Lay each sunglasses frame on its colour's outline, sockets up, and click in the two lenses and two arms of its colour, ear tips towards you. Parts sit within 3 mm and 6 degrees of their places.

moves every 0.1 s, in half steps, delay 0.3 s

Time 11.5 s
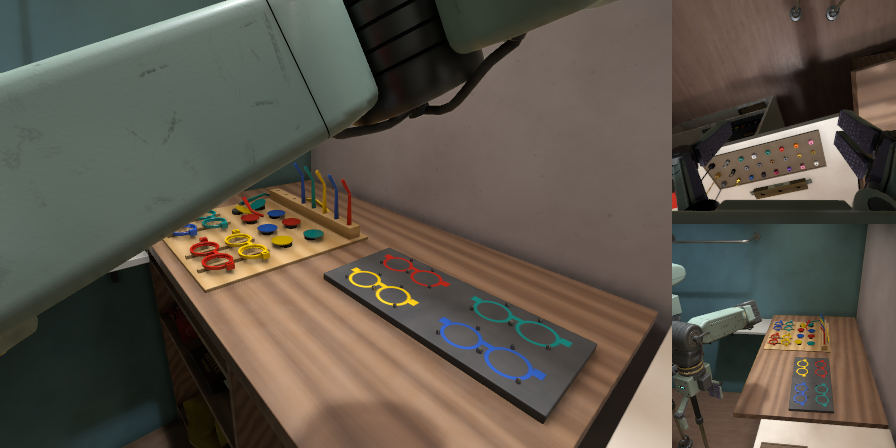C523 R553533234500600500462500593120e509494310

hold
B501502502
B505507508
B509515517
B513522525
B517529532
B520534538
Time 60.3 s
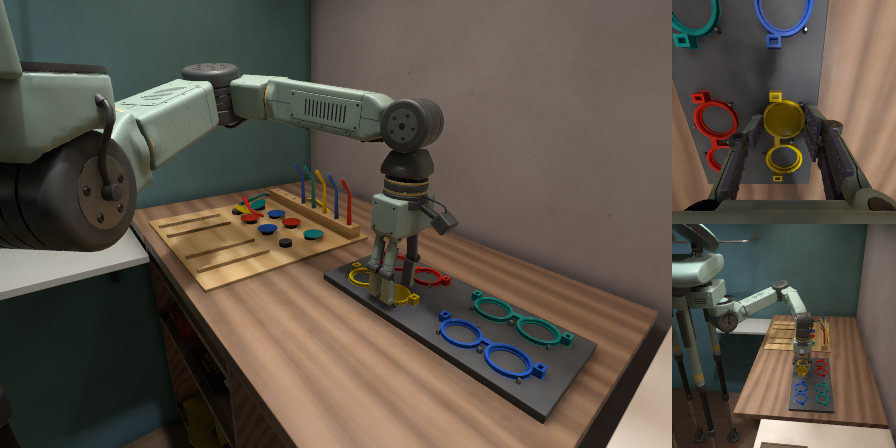C523 R527575369500600500423500436052e448508412

R498498506505500504460
R496498507508500506460
R495498509509500508460
R494498510509500508467
R495498512509500508500
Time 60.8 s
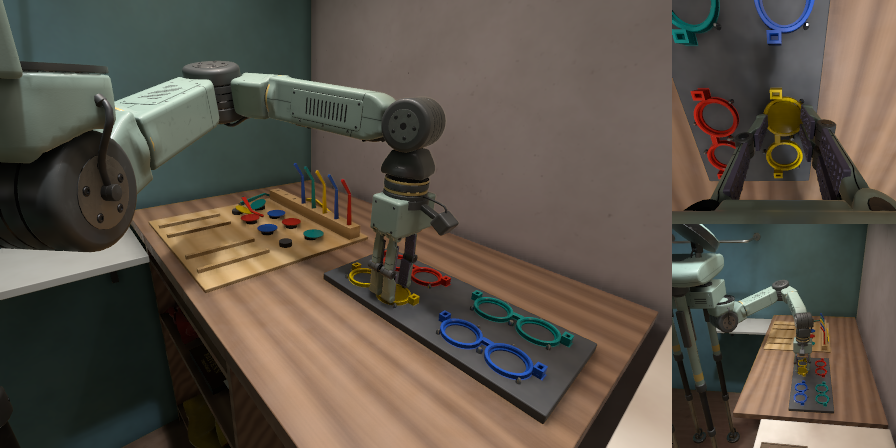C523 R526575370497600503423500436033e449506412

R495498512509500508500
R496498507506500505500
R496500505505500504500
R497500503503500503500
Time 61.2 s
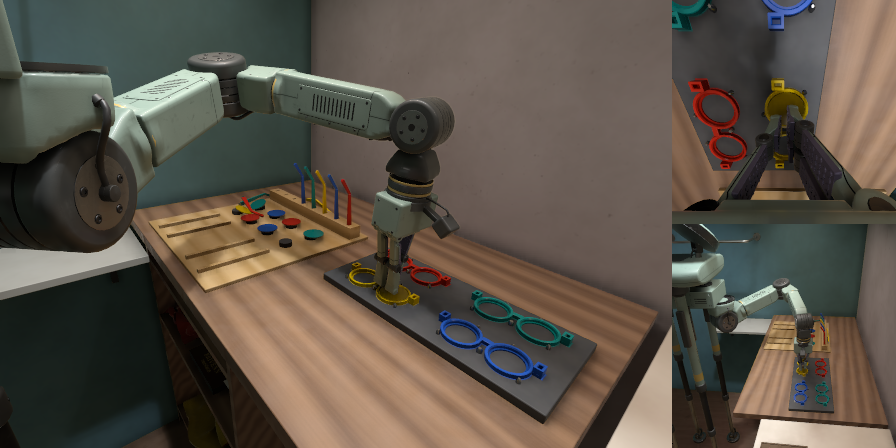C523 R525575373492599509424500436000e452503410

R499506502
R500510500
R500514500502500501500
R499516502
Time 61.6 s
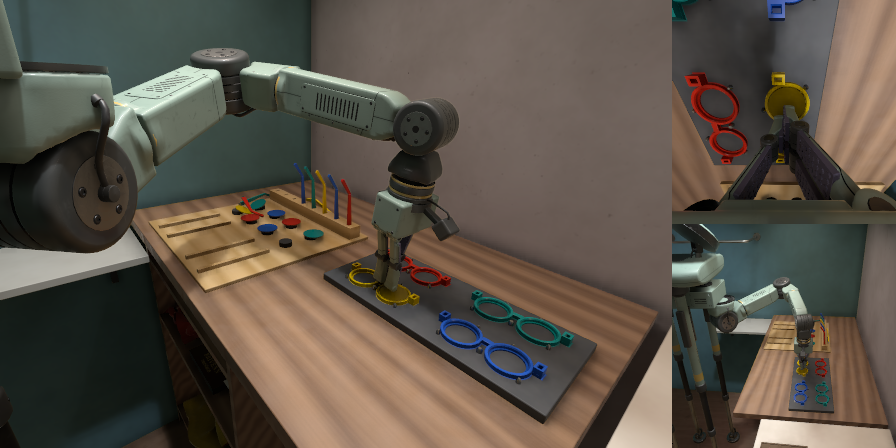C523 R525575373490599512423500436000e453502410

R499524502503500503500
R497530503
R497536503502500504500e507520504
R496542505
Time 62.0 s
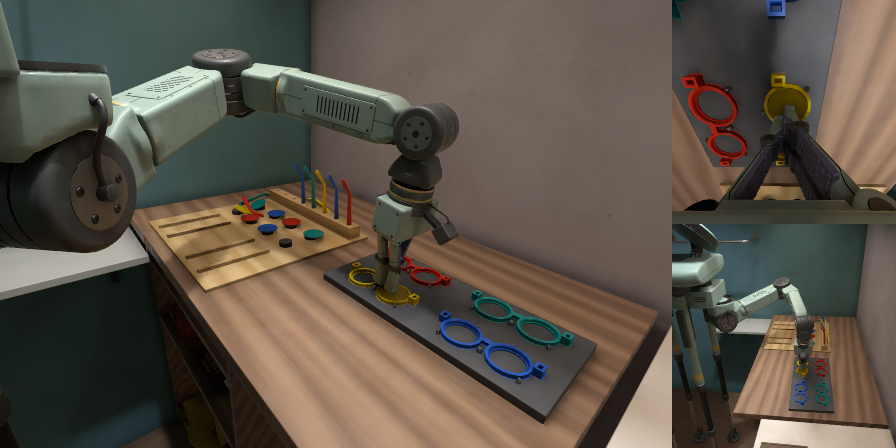C523 R525576373490599512423500436000e453503410

hold
R496542505503498505500
hold
hold
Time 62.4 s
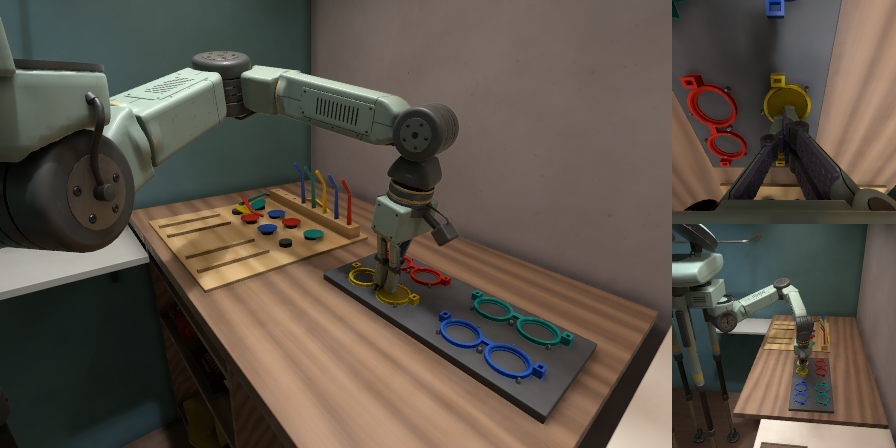C523 R525576373490599512423500436000e454504410

R497536503
R497528503502500504500
R499514502500500503500
R502496501500500500500
R497476503
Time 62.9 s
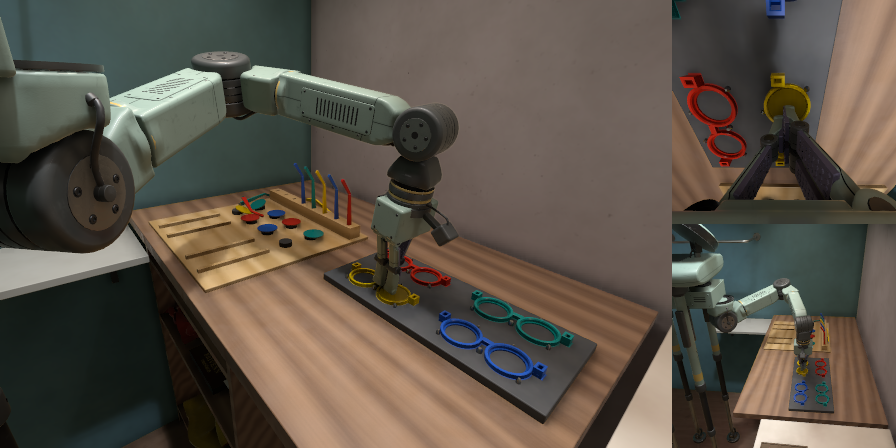C523 R525576373490599512423500436000e453504410

R489458509500502500540
R466456531497508500540
R442464556496514499540
R428478573496518499540
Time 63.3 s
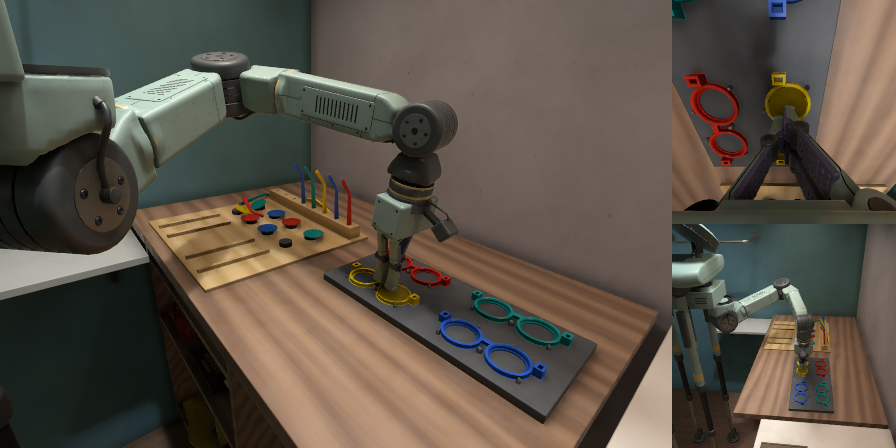C523 R524573374490599512423500436000e451502410

R420486579494520498540
R420492579493520499500
R419492580494520500500
R419492580496520499500
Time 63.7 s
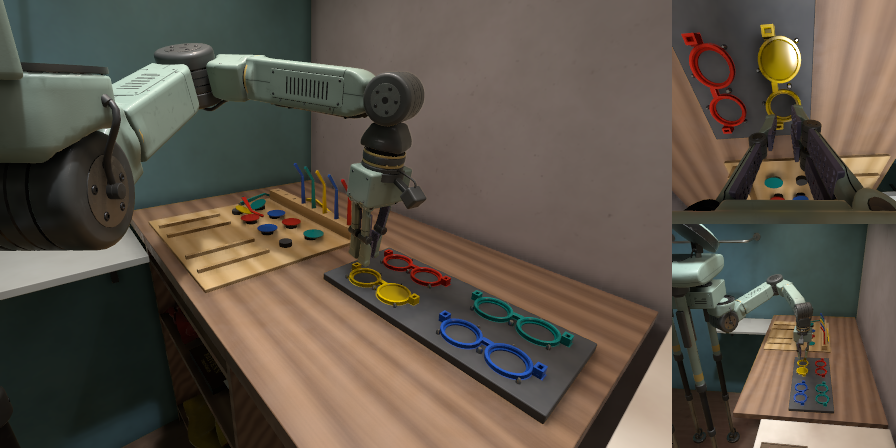C523 R512566386492599509417499445027e428502411

R419492580496518499500
R420492579496518499500
R421492577494520498500
R420492579495520496500
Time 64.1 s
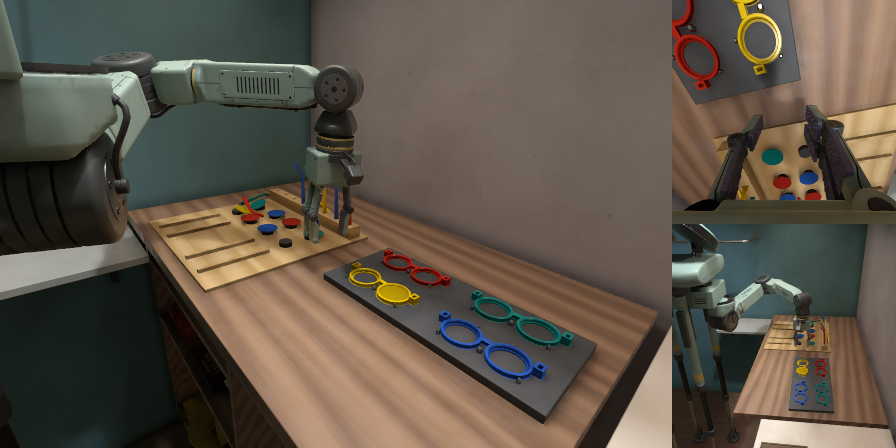C523 R497564401495600506410498456054e410506409

R419494580497520497500
R422502576497518497500
R430510570496516499500
R450524549498512499500
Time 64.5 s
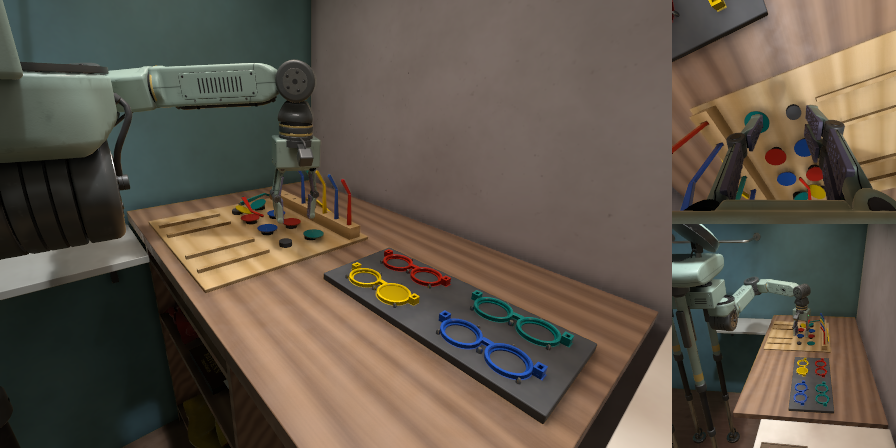C523 R478562420498600502404499471054e389512401

R470532529500508500500
R488528511
R499518504
hold
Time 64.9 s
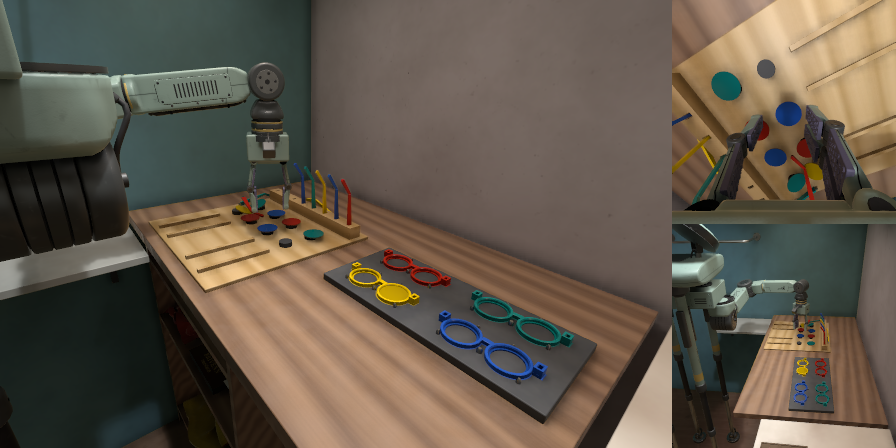C523 R465565433500600500402500480054e383516397

R501504498
hold
R500500500
R500500500
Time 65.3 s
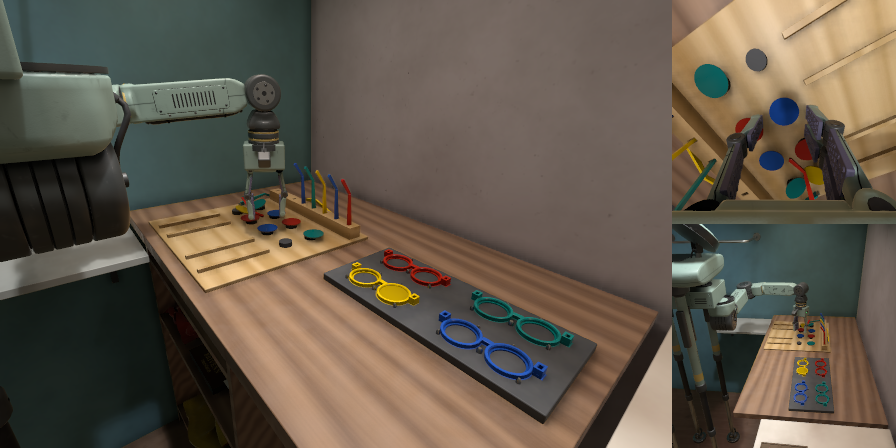C523 R464569434500600500402500482054e382518397

R500504500
R498512499
R498526499
R498536499
R498532499
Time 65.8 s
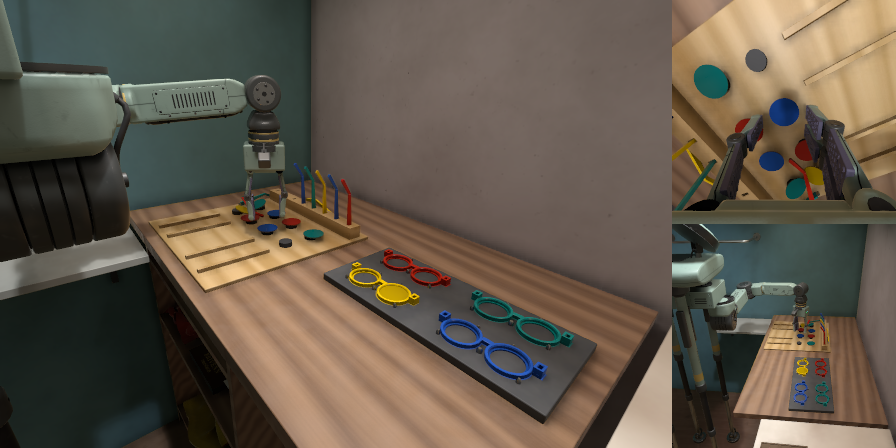C523 R464570434500600500402500482054e382518397

R500520500500500500486
hold
R503502500
hold
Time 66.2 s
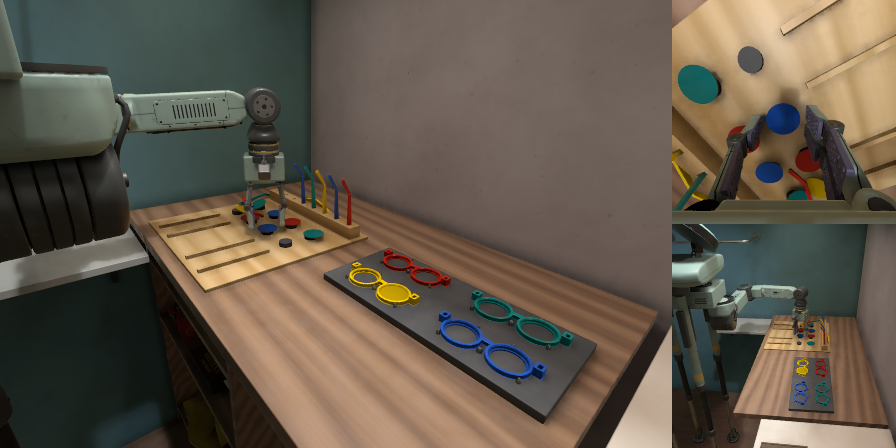C523 R464575434500600500402500482054e382521397

hold
hold
R500500500500500500495
hold
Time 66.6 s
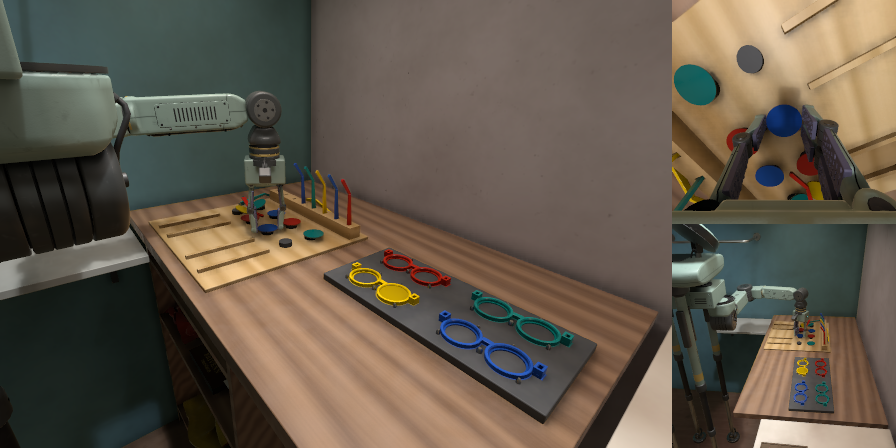C523 R464576434500600500402500482045e382521397

hold
R500496500
R501488498
R506474492
R517464483500498500500e510486506
R538466461500494500500e517486511
R556474440500492500500e529488519
R568482426500490500500e542484525
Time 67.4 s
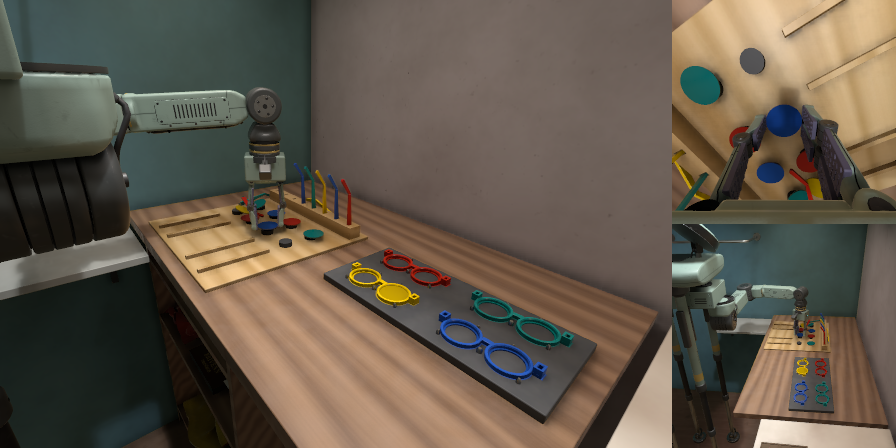C523 R464574433500600500402500482045e382520397

R572490425498488499500
R573494423498488499500
R573496423498488499500
R576494420500488500500
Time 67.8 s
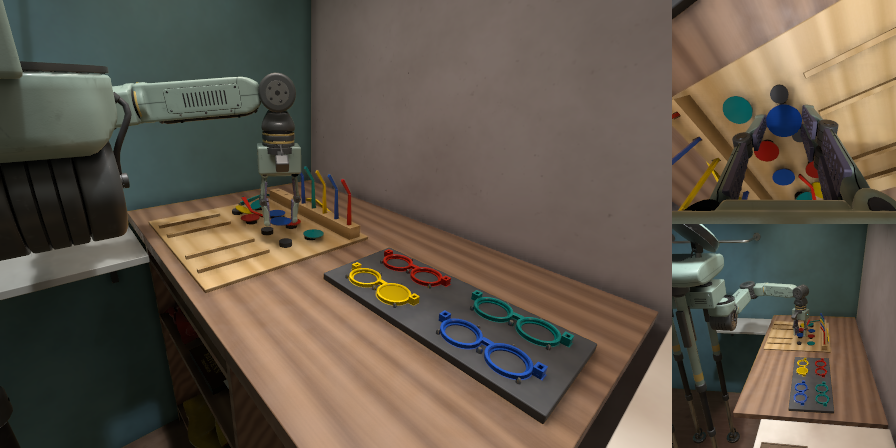C523 R477567420499600501403500475045e391516402

R575494422500488500500
R576496420498488499500
R575496422498488499500
R573496423498488499500
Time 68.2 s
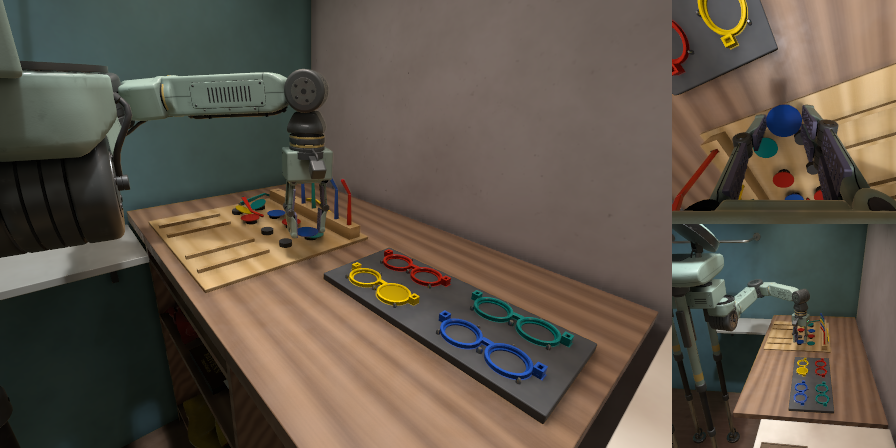C523 R493566403499600501406500467045e405511408

R575494422498488499500
R573496423498488499500
R572496425500488500500
R575494422500488500500
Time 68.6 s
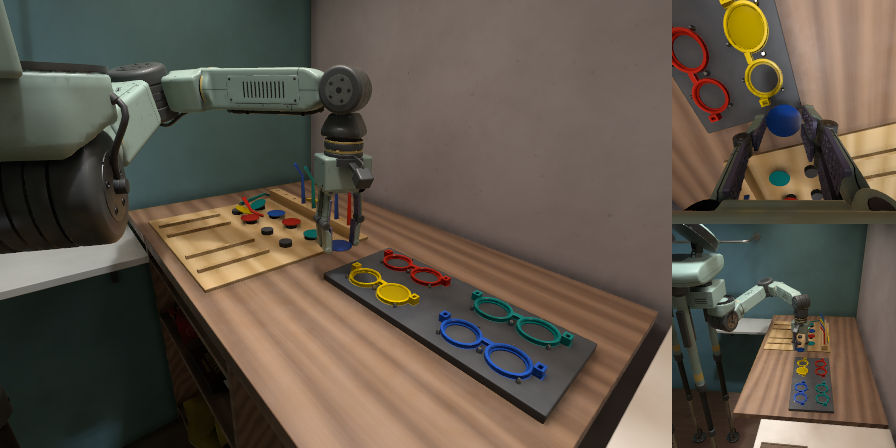C523 R508565386499600500409500458045e425507412

R572494422498490499500
R573496423500490497500
R575496422500488497500
R576496420500488500500
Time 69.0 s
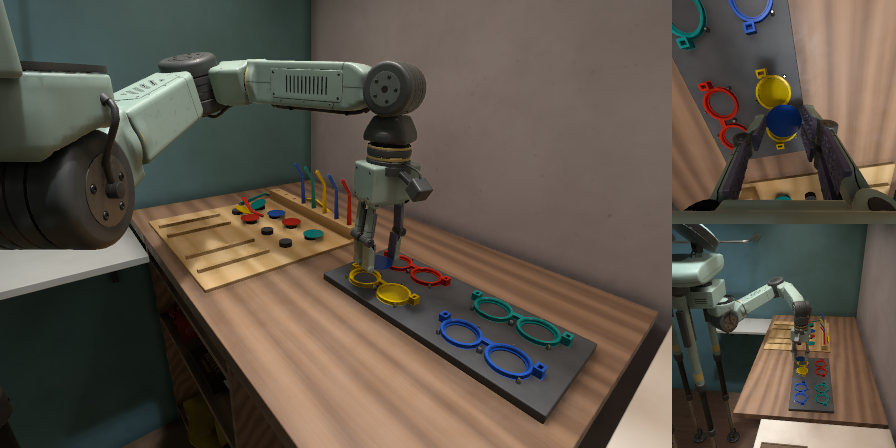C523 R524564369499600500413499450045e448503411

R575494422500488500500
R575496422500488497500
R570502423500488497500
R563512432498490499500
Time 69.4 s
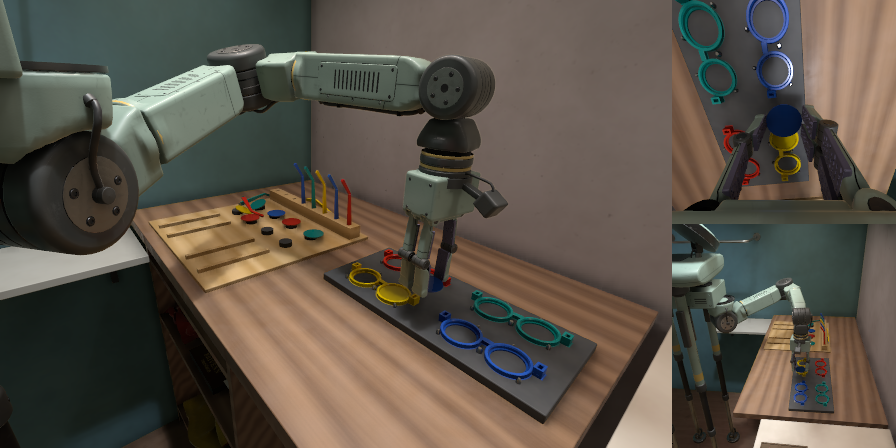C523 R540563352499600500418499443045e470500404

R554522443500492500500
R533528468
R514530486500498497500
R503524497
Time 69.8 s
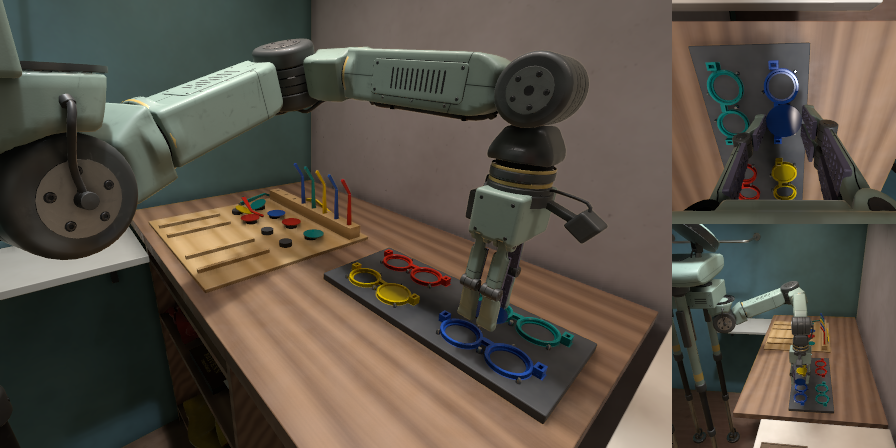C523 R554565337499600500423499436045e487500394

R500518500
hold
hold
hold
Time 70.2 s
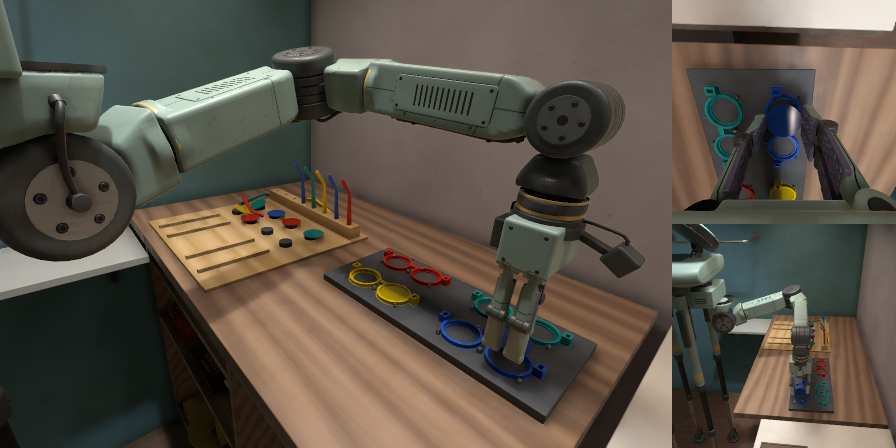C523 R557570333500600500424500435045e490502393

R500502500
R500506500
R500516500
R503522500
R501520498
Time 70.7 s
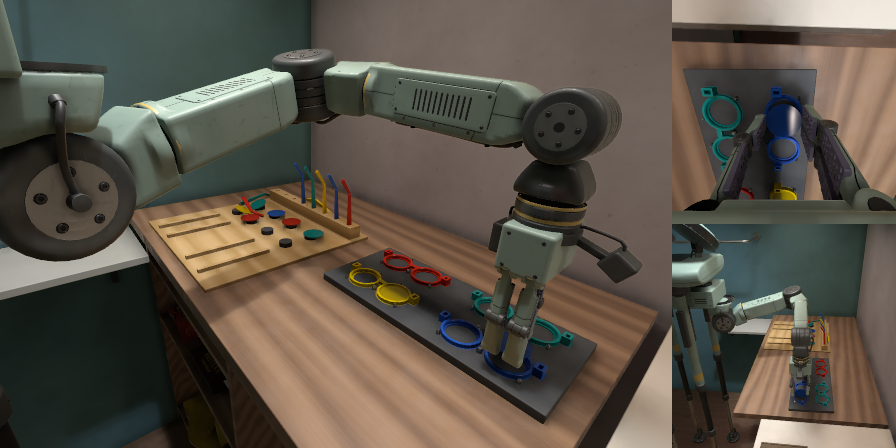C523 R557571334500600500424500435045e490503393

R500512500500500500510
R500504500500500500507
hold
hold
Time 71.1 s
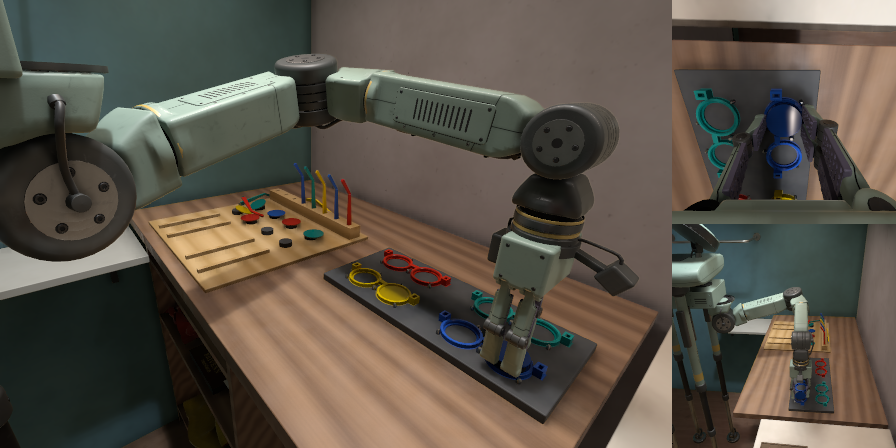C523 R557575333500600500424500435045e490505393

hold
hold
R499500504502500501460
R498500506505500504460
R496498507508500506460
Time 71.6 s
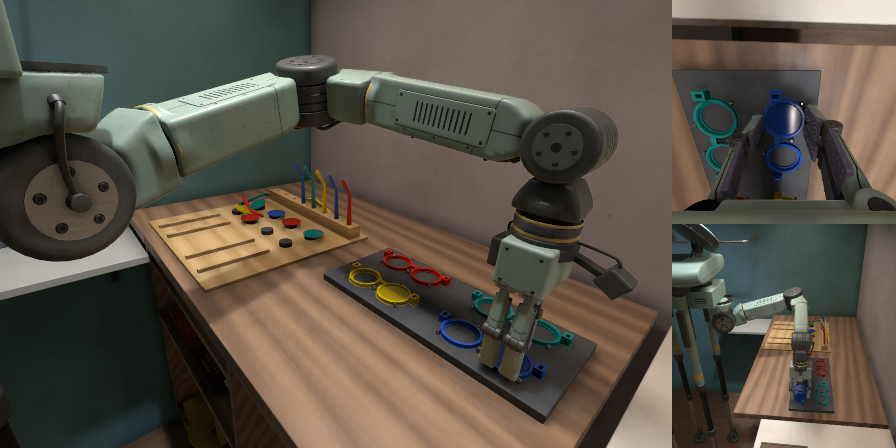C523 R558575333500600500424500435052e490505393

R495498509509500508460
R494498510509500508467
R494498510509500508500
R494498510509500508500
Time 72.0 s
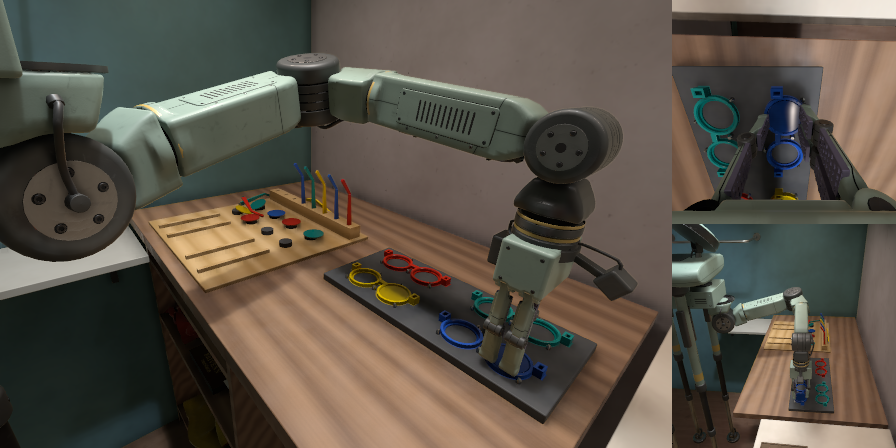C523 R557575335497600504424500435029e492504392

R496498507508500506500
R498500506
R499500504503500503500
R499506502
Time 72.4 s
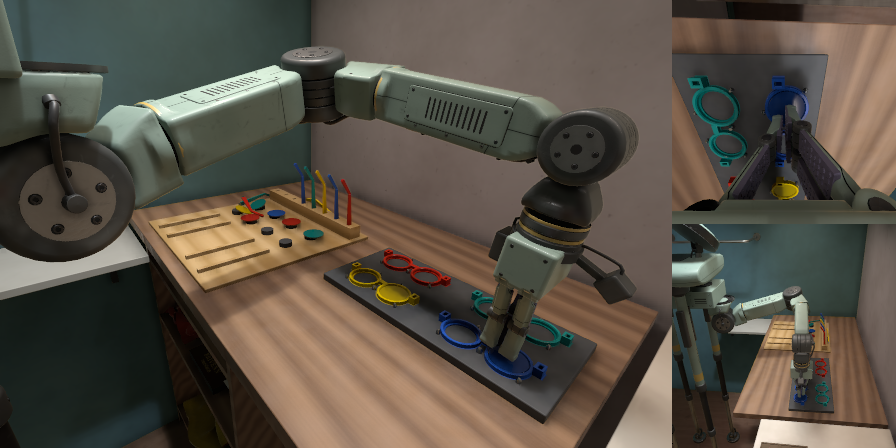C523 R556575337491599510424500435000e494502389

R500512500
R499516502
R499516502502500501500
R497524503
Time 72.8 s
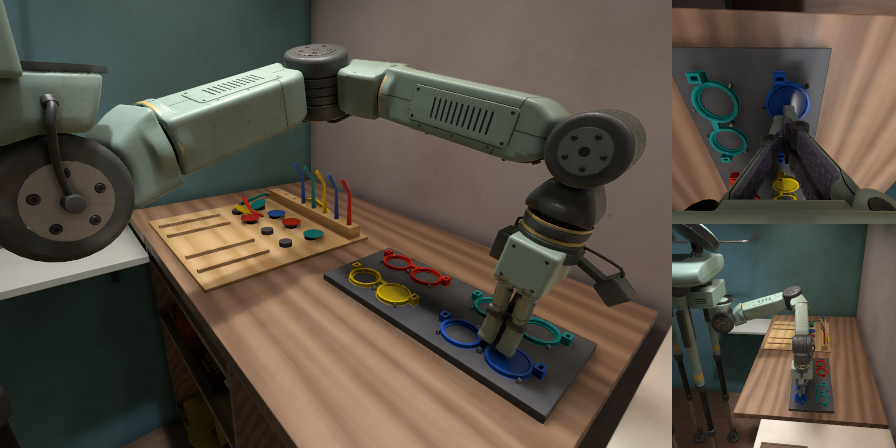C523 R555575337490599512424500435000e495502389

R497532503503500505500
R496538505
R496544505503500505500
R496546505
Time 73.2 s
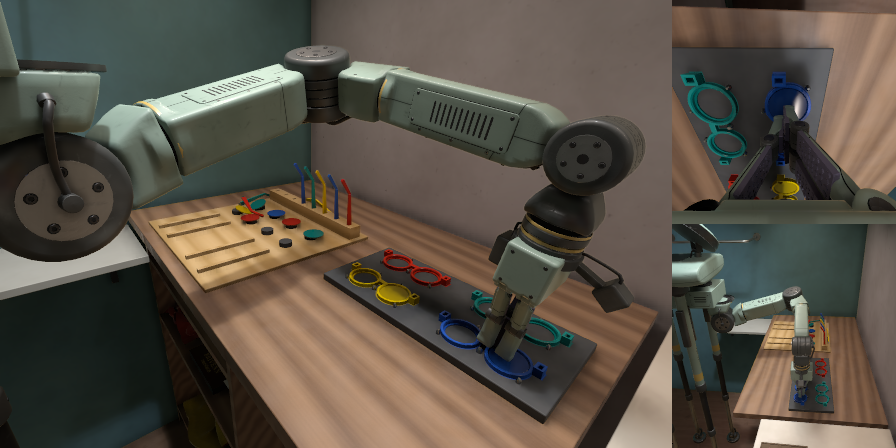C523 R555576338490599512424500435000e495503389

hold
hold
R496540505
R497532503503500505500
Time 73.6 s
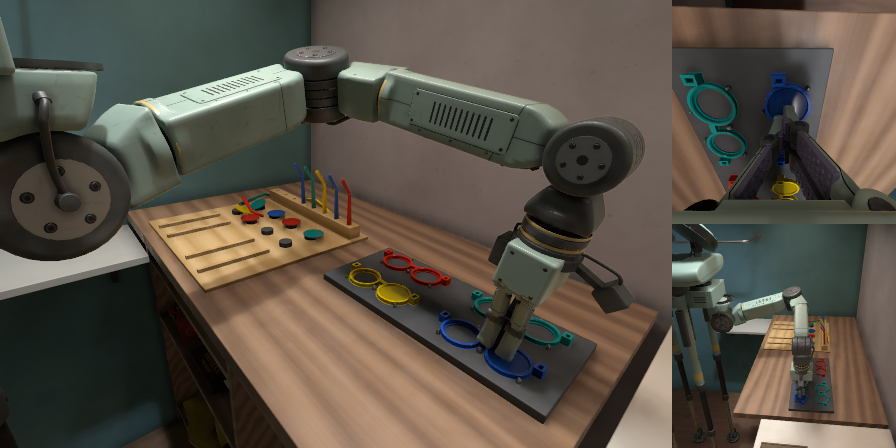C523 R555576337490599513424501435000e495503389

R499516502502500504500
R499498502499500502500
R499480502
R495462506500500500540
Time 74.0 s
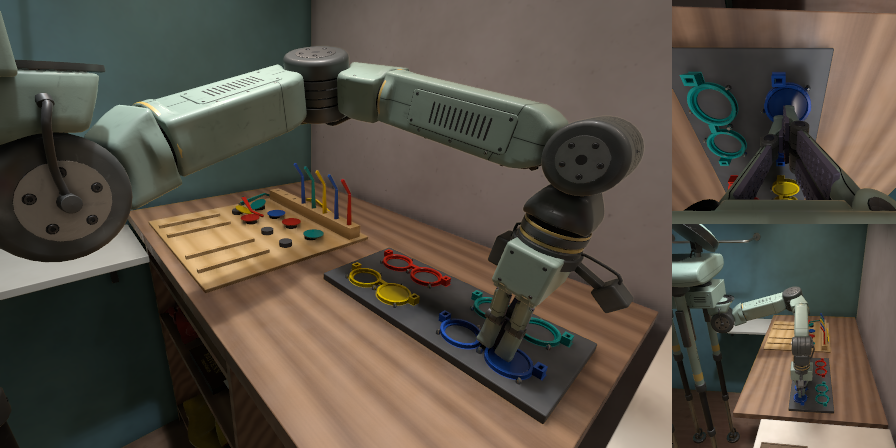C523 R555576338490599512424500435000e495503389

R475458526501500498540
R453466549500502500540
R436478569498502499540
R428486575498502499540
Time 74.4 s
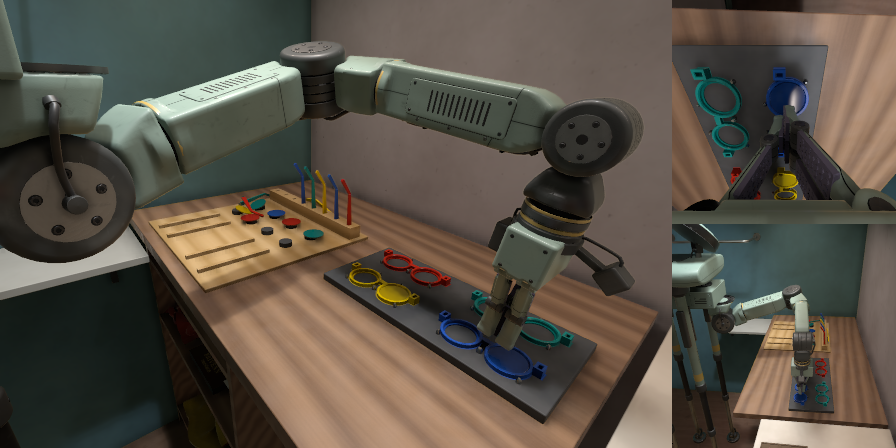C523 R554571339490599511424500435000e493501390

R424492580497502500535
R424496580497502500500
R423496581497500500500
R423496581498500499500e388512533
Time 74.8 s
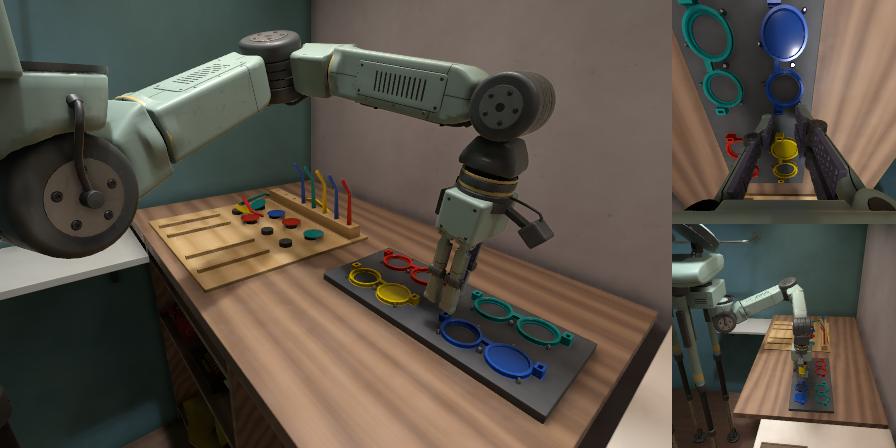C523 R541566353492599510423500437033e476497400

R424496580498502499500e386514526
R423496581497502500500
R424496580497502500500
R423496581497502500500
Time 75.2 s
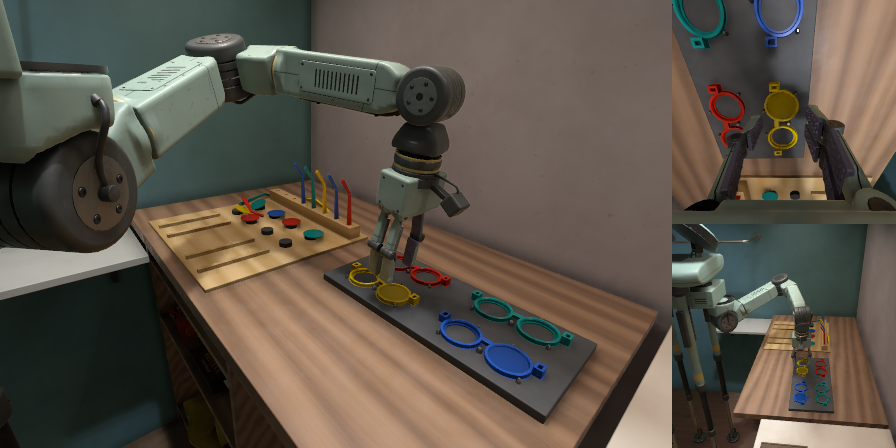C523 R524565371493599509422500437054e453498409

R424496580498502499500
R424496580498502499500
R423496581498502499500
R423496581498500499500
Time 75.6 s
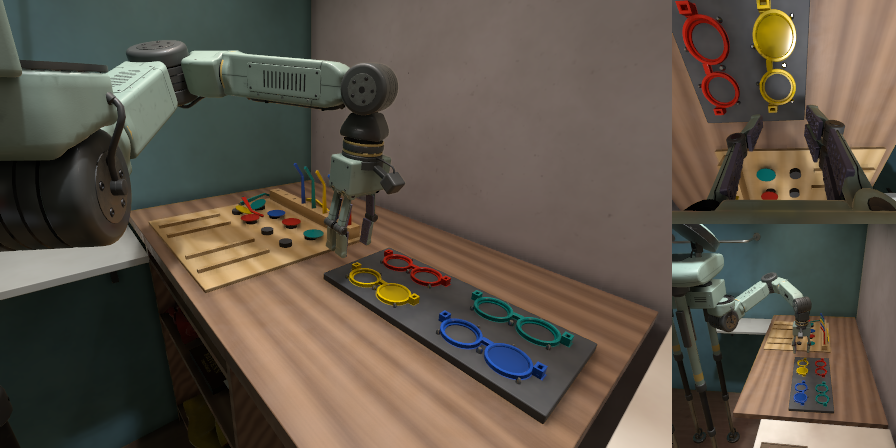C523 R506564391495600506421500439054e422501410

R424496580497500500500
R423494581497502500500
R424496580498502499500
R424496580498502499500
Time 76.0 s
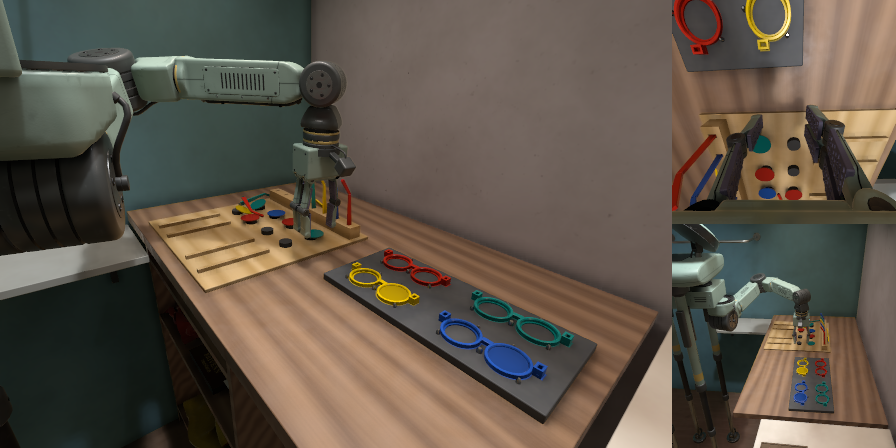C523 R491563406496600505420500439054e406504407

R422496583498502499500
R426496581498502499500
R426496581498502499500
R424498580498502499500
